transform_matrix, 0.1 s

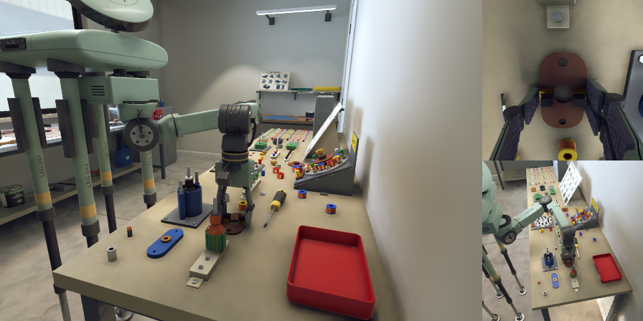R 623 -122 19, 0 0 -100, -100 -8 0, 58. Base. Camera 872 -671 331, -38 89 -26, 92 39 1
matrix: 0.084 -0.996 0.001 0.623 -0.996 -0.084 -0.003 -0.122 0.003 -0.001 -1.000 0.019; gripper: 0.058
base: 0.000 0.000 0.000

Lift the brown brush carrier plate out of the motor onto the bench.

matrix: 0.084 -0.996 0.000 0.623 -0.996 -0.084 -0.004 -0.122 0.004 0.000 -1.000 0.019; gripper: 0.072
